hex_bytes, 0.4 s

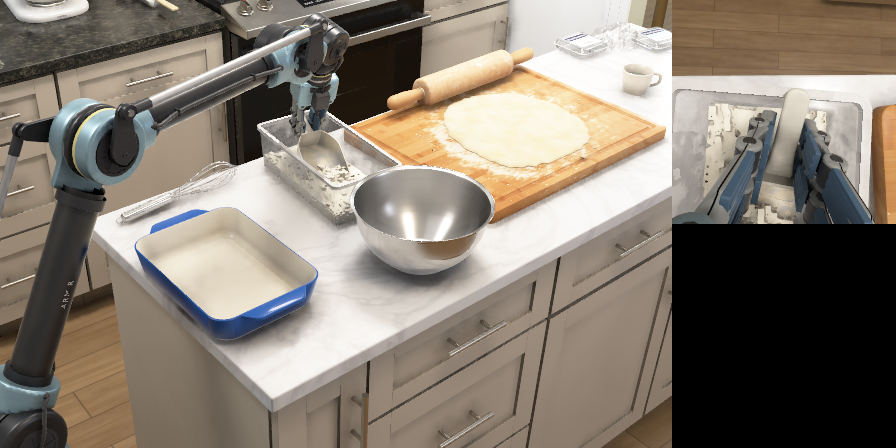R -57 920 1777, -15 94 32, 91 0 42, 23. Camera 1005, 0 55 84, 100 -1 0

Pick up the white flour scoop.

7237DE7F982677475BFFF
